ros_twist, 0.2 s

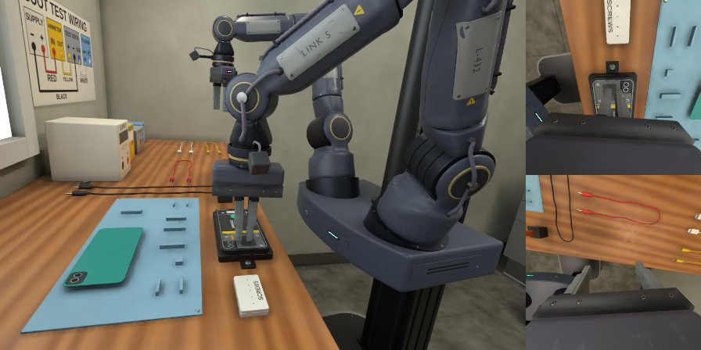R 371 -361 1037, 0 -1 -100, 14 -99 1, 80. L 421 146 855, 0 0 -100, 97 -22 0, 7. Camera 550 571 1085, -33 -90 -27, -94 32 7

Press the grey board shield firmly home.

right_twist: {linear: {x: -0.002, y: 0.001, z: 0.001}, angular: {x: 0.00, y: 0.00, z: 0.00}}
right_gripper: {position: 0.080}
left_twist: {linear: {x: 0.002, y: 0.001, z: 0.020}, angular: {x: 0.00, y: 0.00, z: 0.00}}
left_gripper: {position: 0.008}
